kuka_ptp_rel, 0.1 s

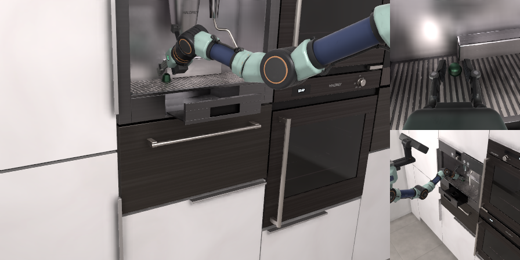R joints -16 54 50 -25 -50 -151, 785 151 1203, 85 -9 -52, -11 -99 0, 40. Torso joints 424. Base. Camera -511 846 1473, 81 -50 -31, -52 -85 2

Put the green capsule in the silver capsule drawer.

PTP_REL {A1 0.04, A2 0.18, A3 -0.47, A4 -0.07, A5 0.28, A6 0.12}
